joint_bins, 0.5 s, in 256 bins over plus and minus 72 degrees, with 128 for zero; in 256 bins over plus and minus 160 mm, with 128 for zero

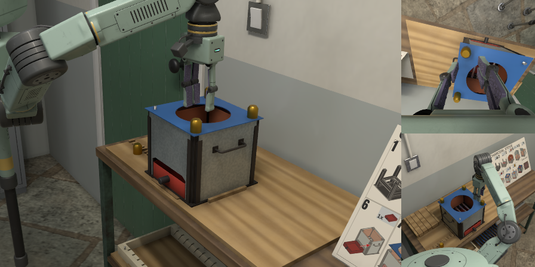R joints 66 122 -75 76 -60 109 151, 704 -176 265, 1 1 -100, -75 66 0, 41. Torso joints 604. Base. Camera 691 -1162 600, 1 92 -39, 100 0 4

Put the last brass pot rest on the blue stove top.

122 122 132 135 124 124 104 87 128 128 128 128
